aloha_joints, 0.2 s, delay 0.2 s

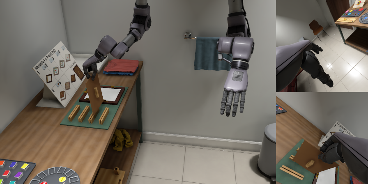R joints -8 3 93 -34 -78 83, 366 -388 240, 0 0 -100, 22 -98 0, 0, tips 15 41 124, 21 53 125, 5 52 125, -12 41 57, -27 39 52. L joints 11 14 97 14 -71 2, 540 353 354, 0 0 -100, -100 0 0, 96, tips 15 12 123, 26 -105 124, 5 -106 125, -16 -106 122, -40 -102 103. Torso joints 781. Base. Camera 1557 470 996, -77 -38 -51, -42 91 -4
[0.183, 0.250, 1.701, 0.238, -1.235, 0.034, 1.00, 0.015, 0.012, 0.123, 0.026, -0.105, 0.124, 0.005, -0.106, 0.125, -0.016, -0.106, 0.122, -0.040, -0.102, 0.103, -0.145, 0.047, 1.615, -0.599, -1.358, 1.455, 0.00, 0.015, 0.041, 0.124, 0.021, 0.053, 0.125, 0.005, 0.052, 0.125, -0.012, 0.041, 0.057, -0.027, 0.039, 0.052, 0.781, 0.000, 0.000, 0.000]

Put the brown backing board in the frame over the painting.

[0.183, 0.248, 1.701, 0.235, -1.235, 0.034, 1.00, 0.015, 0.012, 0.123, 0.026, -0.105, 0.124, 0.005, -0.106, 0.125, -0.016, -0.106, 0.122, -0.040, -0.102, 0.103, -0.419, 0.156, 1.832, -0.486, -1.329, 1.505, 0.00, 0.021, 0.078, 0.102, 0.019, 0.033, 0.116, 0.005, 0.033, 0.114, -0.012, 0.043, 0.056, -0.027, 0.040, 0.051, 0.781, 0.000, 0.000, 0.000]
